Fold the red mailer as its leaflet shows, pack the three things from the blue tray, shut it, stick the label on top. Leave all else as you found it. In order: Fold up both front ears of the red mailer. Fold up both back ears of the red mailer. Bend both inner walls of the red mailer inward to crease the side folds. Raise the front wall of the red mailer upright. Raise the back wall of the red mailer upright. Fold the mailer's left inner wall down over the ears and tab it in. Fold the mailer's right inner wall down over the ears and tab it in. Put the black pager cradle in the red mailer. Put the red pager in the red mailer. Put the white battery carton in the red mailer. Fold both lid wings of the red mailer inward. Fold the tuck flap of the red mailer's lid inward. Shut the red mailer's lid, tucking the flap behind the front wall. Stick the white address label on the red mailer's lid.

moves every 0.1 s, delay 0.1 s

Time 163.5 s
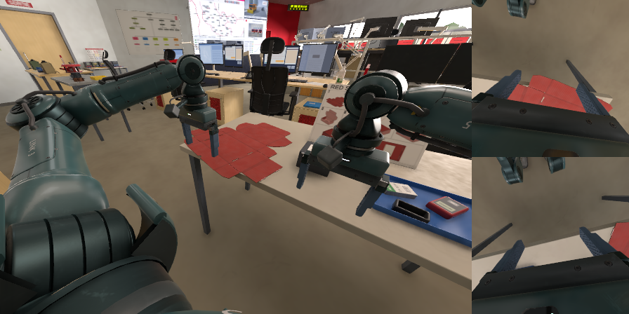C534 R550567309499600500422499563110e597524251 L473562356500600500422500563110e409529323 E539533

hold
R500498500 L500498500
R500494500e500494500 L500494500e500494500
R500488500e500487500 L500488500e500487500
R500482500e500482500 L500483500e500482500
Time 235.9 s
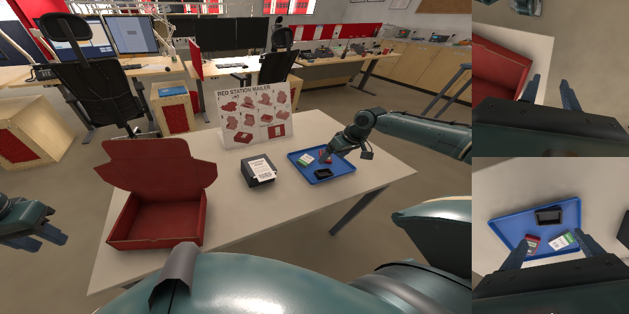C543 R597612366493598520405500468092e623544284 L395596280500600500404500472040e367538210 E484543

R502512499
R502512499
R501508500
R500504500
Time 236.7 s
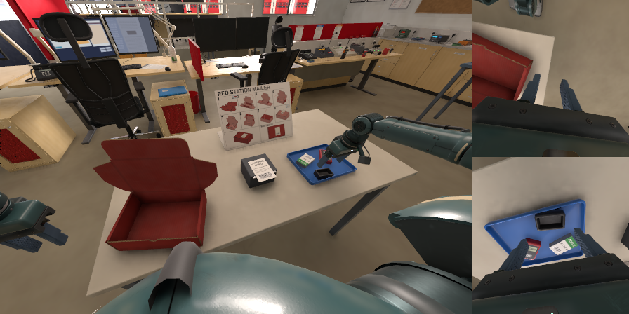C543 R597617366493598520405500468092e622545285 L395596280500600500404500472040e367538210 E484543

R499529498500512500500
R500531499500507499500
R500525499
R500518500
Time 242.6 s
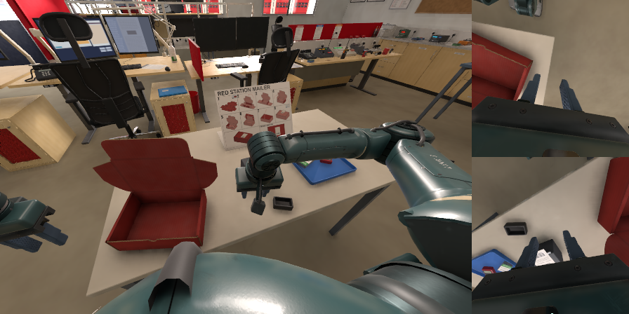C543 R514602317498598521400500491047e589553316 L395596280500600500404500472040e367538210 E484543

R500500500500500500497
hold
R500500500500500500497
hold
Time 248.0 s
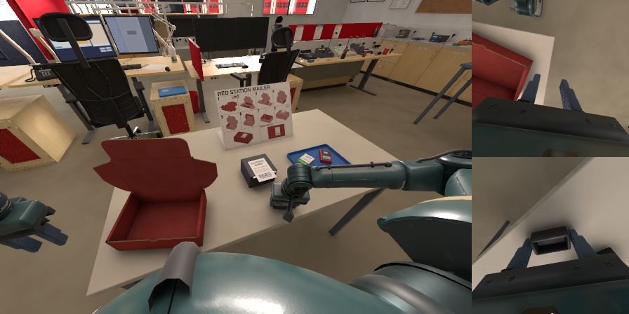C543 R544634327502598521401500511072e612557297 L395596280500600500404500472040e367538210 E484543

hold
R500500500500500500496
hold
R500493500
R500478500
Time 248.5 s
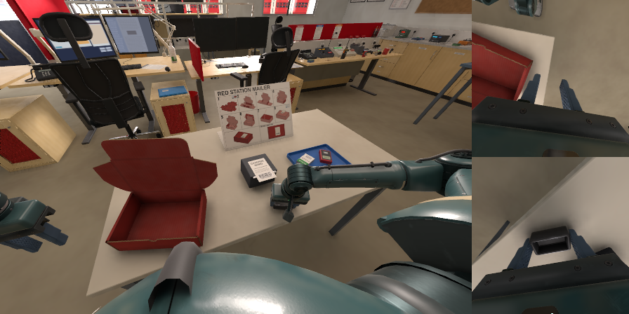C543 R544634327502598521401500511070e612557297 L395596280500600500404500472040e367538210 E484543

R499467500
R498466499
R493468497
R485471494500499500500
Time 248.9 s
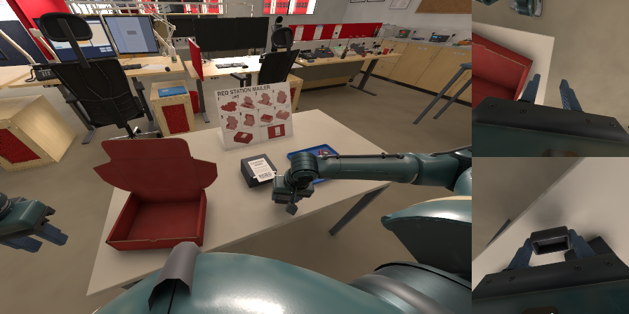C543 R543622327502598521401500511070e614553296 L395596280500600500404500472040e367538210 E484543

R473476491500498500500e483498520
R461481486500498500500
R454485483500498500500
R450486482500498500500
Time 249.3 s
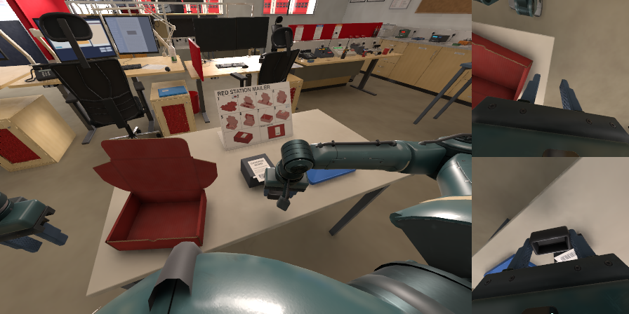C543 R535612324502598521400500509070e606553305 L395596280500600500404500472040e366538210 E484543

R450488482500498500500
R449489484500497500500e445504528
R448491487500497500500
R447494490500498500500
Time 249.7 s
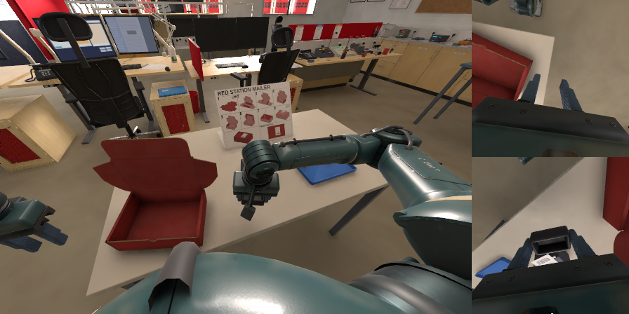C543 R510605315501598521400500505070e583557318 L395596280500600500404500472040e367538210 E484543

R447496492500498501500
R448498495500497501500e446489508
R448500498e449486505
R448502501500498501500e450493499
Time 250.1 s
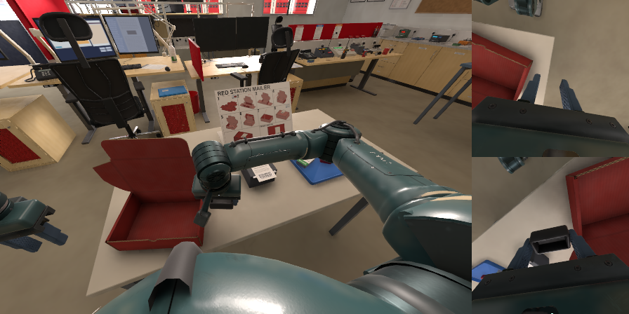C543 R486604311501598521400500502070e557556324 L395596280500600500404500472040e367538210 E484543

R447505503500497501500e453499495
R446506505501497501500e453500491
R446506506501497501500e452501487
R446506506e454500484
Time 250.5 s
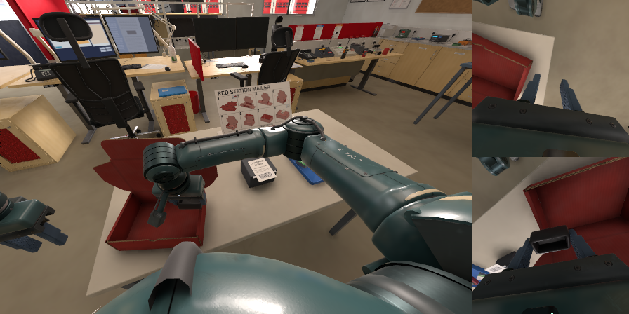C543 R466605311500598520400500499070e535554322 L395596280500600500404500472040e367538210 E484543

R452509509500498501500e459500483
R464512514
R477516519
R490519523500499501500e493510494
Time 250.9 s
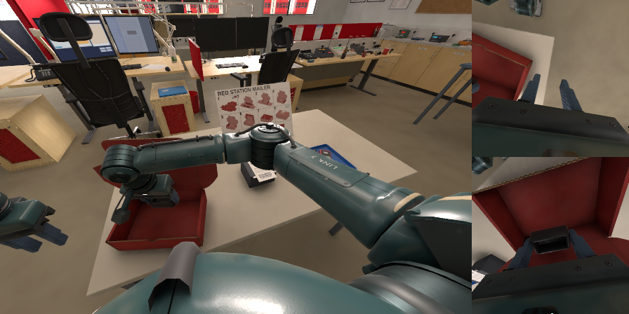C543 R442609315500598520400500496070e517554315 L395596280500600500404500472040e367538211 E484543

R498517521e499512497
R501509512e500507499
R501502504501500500500e501501500
hold
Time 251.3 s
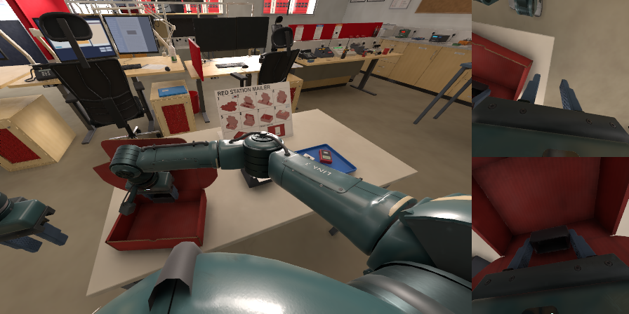C543 R439616323499598520400500495070e515558313 L395596280500600500404500472040e367538210 E484543

R500500500
R500507500
R500521499
R500532499
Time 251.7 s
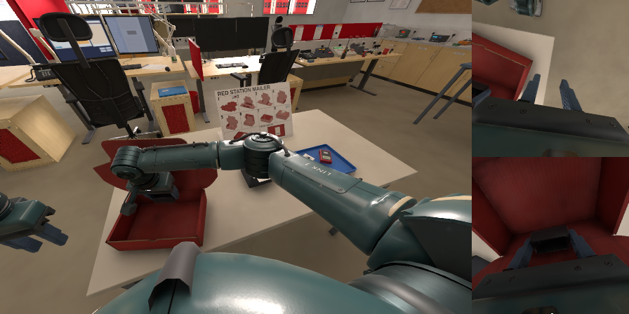C543 R439616323499598521400500495070e515559313 L395596280500600500404500472040e367538210 E484543

R500536500
R500530500
R501519500
R500509500
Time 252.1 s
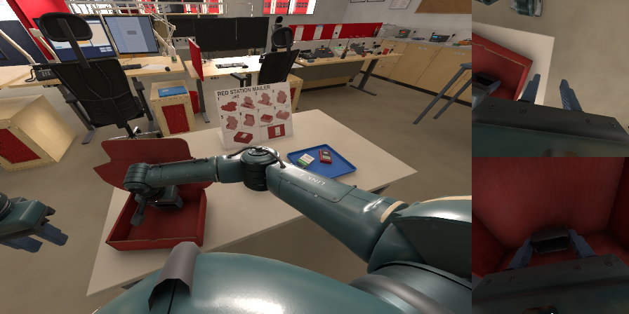C543 R439631323499598521400500495070e514566309 L395596280500600500404500472040e367538210 E484543

R500504500
hold
hold
R500503500499500499514
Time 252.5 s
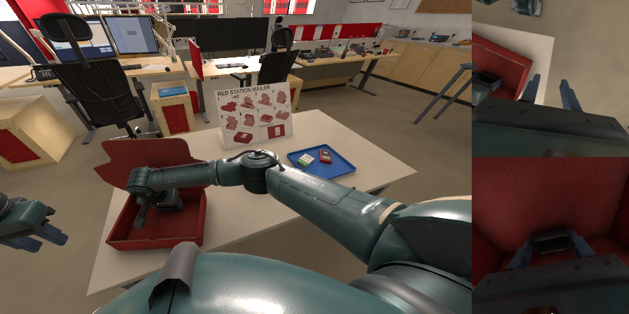C543 R439633323498598522400499495070e514567309 L395596280500600500404500472040e366538211 E484543

hold
hold
hold
R501496499
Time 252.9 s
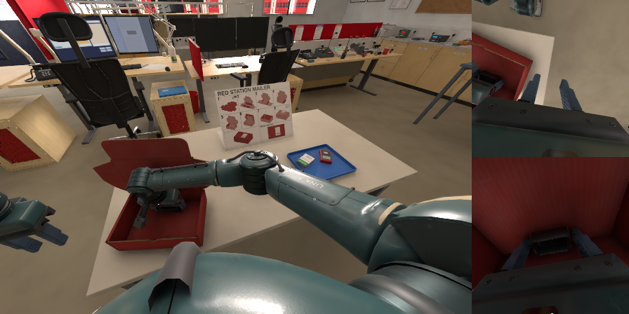C543 R439634323499598521400500495084e514567309 L395596280500600500404500472040e367538210 E484543

R500479493e504488507
R500460487e505479511
R501451484500500500500
R504452484
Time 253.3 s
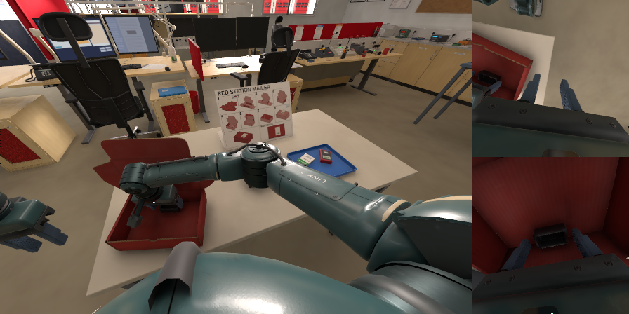C543 R439625320499598521400500495084e515562311 L395596280500600500404500472040e367538210 E484543

R514461486500501500500
R526471489
R540481492499502499500
R549488495499503499500e541497517
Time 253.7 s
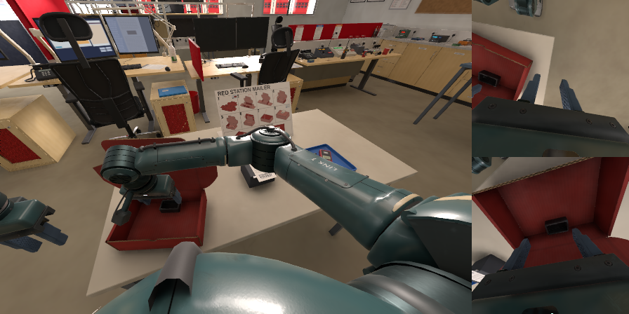C543 R446607313498598521400499496084e521556316 L395596280500600500404500472040e367538210 E484543

R552492496
R553492497500502500500
R553494499500503500500e547493510
R553495503499503499500e549485508
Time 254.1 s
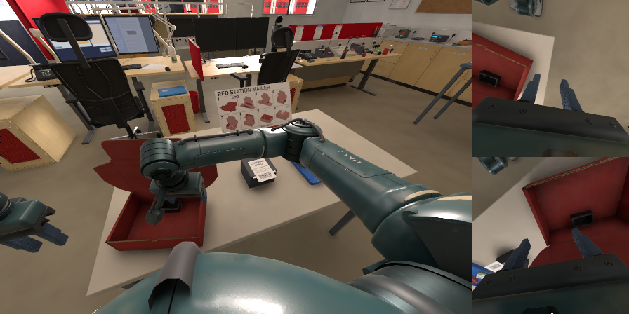C543 R468602312499598521400499499084e540556323 L395596280500600500404500472040e367538210 E484543

R552497508499503499500e553488504
R551499512499503499500e554493499
R549500515499503499500
R545500518
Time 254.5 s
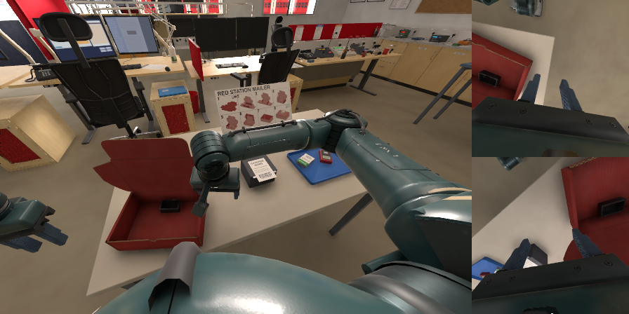C543 R491600315500598521400499503084e563550325 L395596280500600500404500472040e367538210 E484543

R544502521500502500500
R544503524500503500500
R544504527500503499500
R544505529500503499500
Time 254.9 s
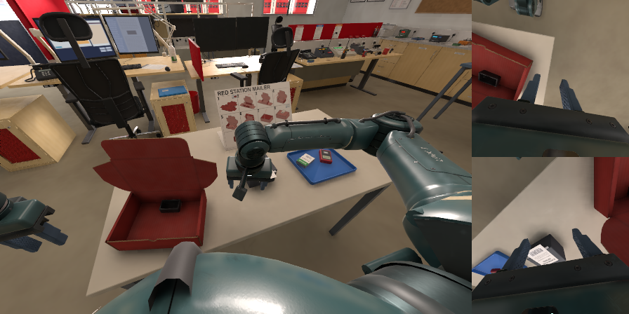C543 R511600324501598521400499507084e586549319 L395596280500600500404500472040e367538210 E484543

R543506529500502500500
R544505530500502500500
R544505530500503500500
R543505530500503500500
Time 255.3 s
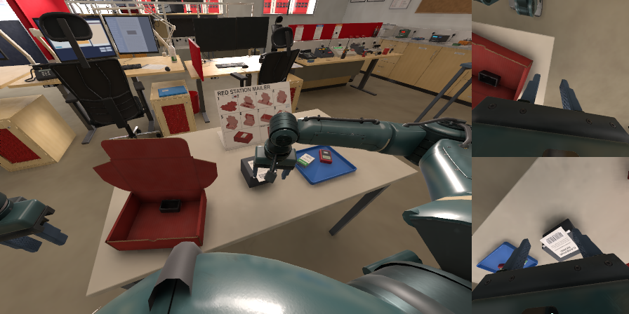C543 R530603338502598521401500510084e603548308 L395596280500600500404500472040e367538210 E484543

R543505530500502500500
R544505530500502500500
R544505530500503499500
R543505530501503499500
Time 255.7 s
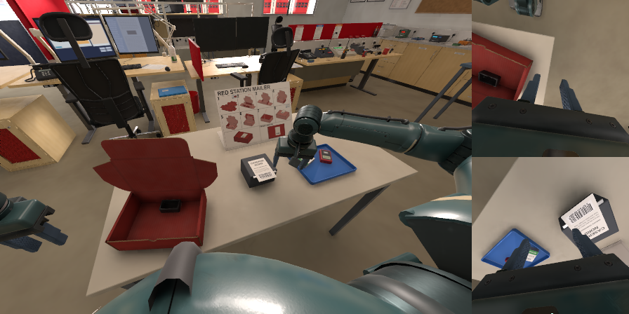C543 R550605351502598520401499514084e612547299 L395596280500600500404500472040e367538210 E484543

R543505529501503500500
R544505529
R544505530500502500500e502496498
R544505530500503500500
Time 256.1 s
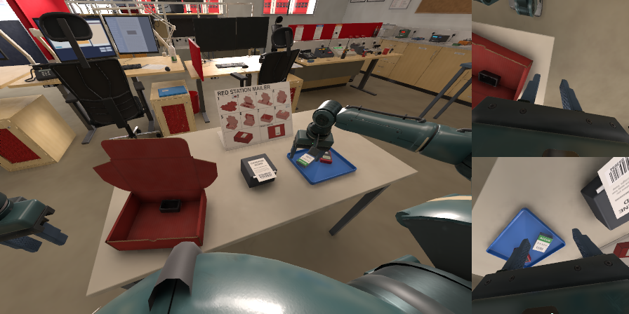C543 R567607363503598520402500518084e615546295 L395596280500600500404500472040e367538210 E484543

R543504530501503499500
R543505530501502499500
R543504530500502500500
R543505530500503500500
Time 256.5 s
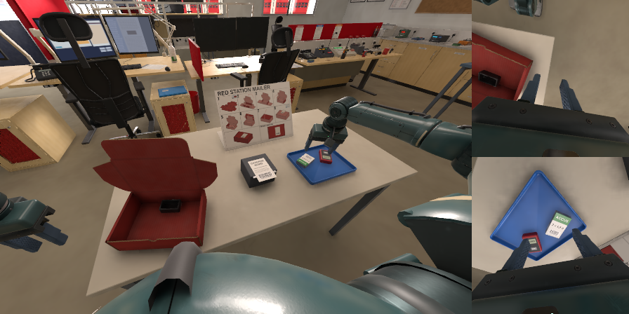C543 R587609376504598520402500522084e614546297 L395596280500600500404500472040e367538210 E484543

R540507528
R537510526501502499500
R522513516
R507514506
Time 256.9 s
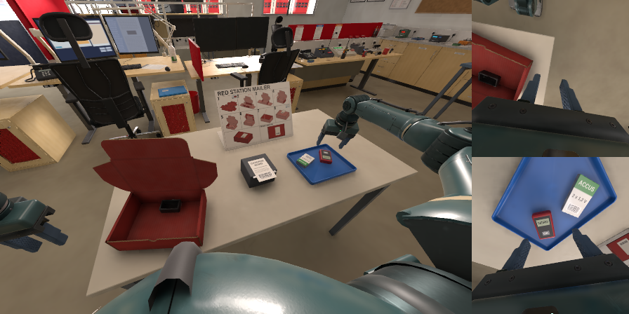C543 R607613391505598520403499525084e606549305 L395596280500600500404500472040e367538210 E484543

R500509501
hold
hold
hold
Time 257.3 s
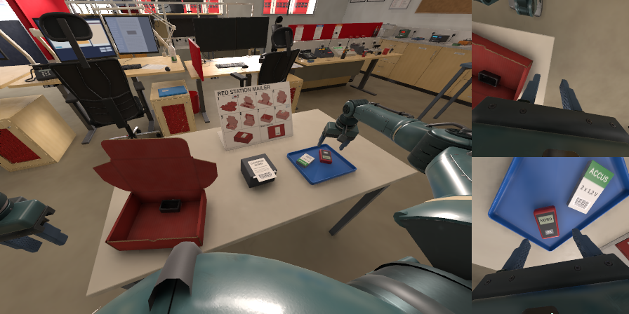C543 R609617392505598520403500526084e604551306 L395596280500600500404500472040e367538210 E484543

R503516501500502500490
R505531502500504500500
R503533502
R501528501
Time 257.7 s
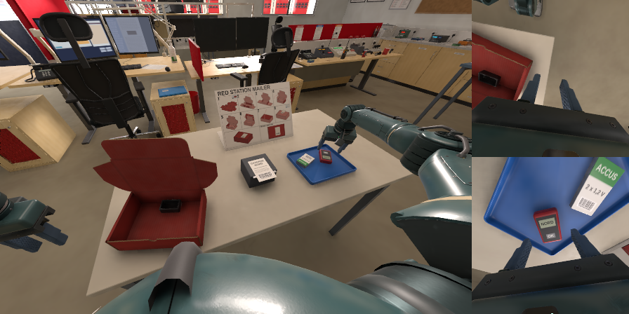C543 R610624392506598520404500529074e602554308 L395596280500600500404500472040e367538210 E484543

R500519500
R500511500
hold
R500501500
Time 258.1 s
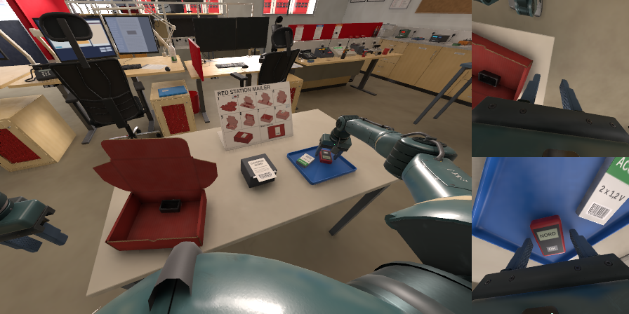C543 R610633393506598520404500529074e598559310 L395596280500600500404500472040e367538210 E484543

hold
hold
R500500500500500500497
hold
R500500500500500500497
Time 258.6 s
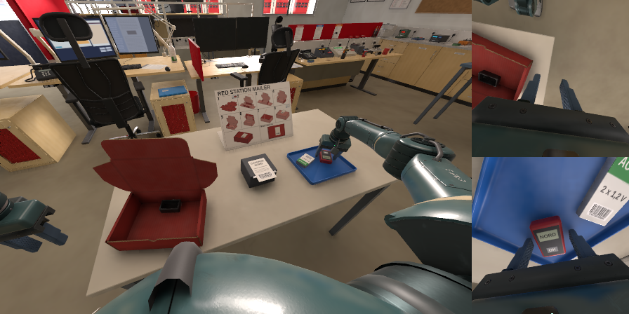C543 R610633393506598520404500529071e597559310 L395596280500600500404500472040e367538210 E484543

hold
R500500500500500500497
hold
R500500500500500500497
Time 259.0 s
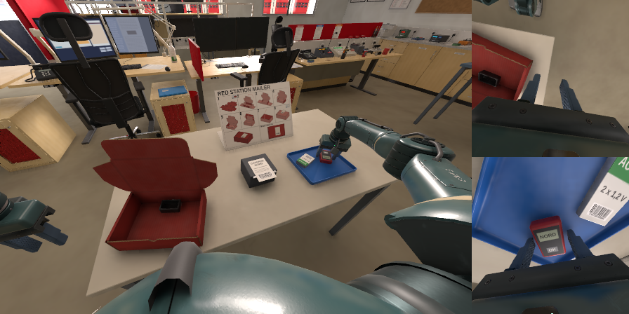C543 R610633393506598520404500529065e597559310 L395596280500600500404500472040e367538210 E484543

hold
R500500500500500500497
hold
R500500500500500500497
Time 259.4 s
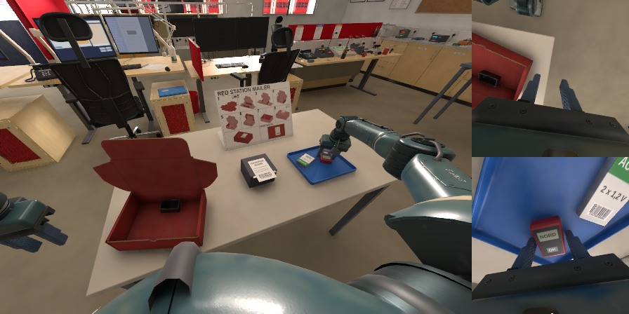C543 R610633393506598520404500529059e597559310 L395596280500600500404500472040e367538210 E484543

hold
R500500500500500500497
hold
R500500500500500500497
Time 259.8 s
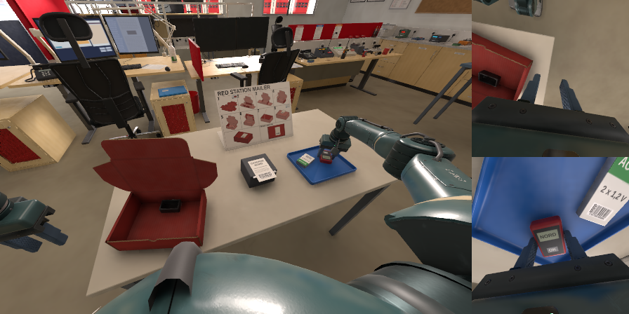C543 R610633393506598520404500529052e597559310 L395596280500600500404500472040e367538210 E484543

hold
R500500500500500500497
hold
R500492500
R500477500e511485496
R500467499
R498466498
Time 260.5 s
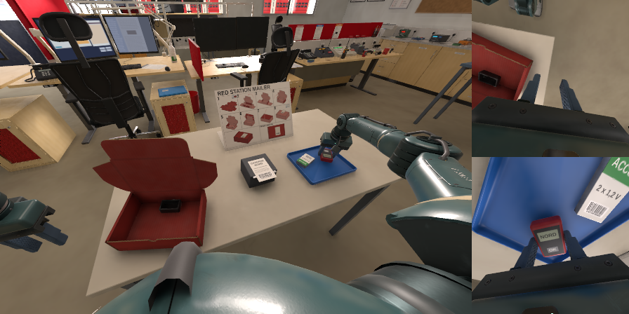C543 R610629393506598520404500529052e600556309 L395596280500600500404500472040e367538210 E484543

R494469495
R488473489
R479479480499499500500
R469486471499497500500
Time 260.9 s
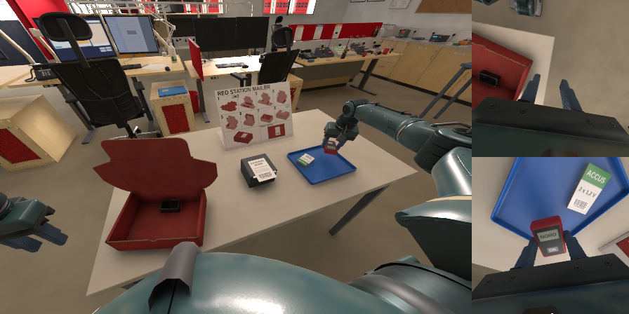C543 R608615390506598520404500529052e607550304 L395596280500600500404500472040e367538210 E484543

R463491465500497501500
R461494463500497501500
R460494462
R460494462499497500500
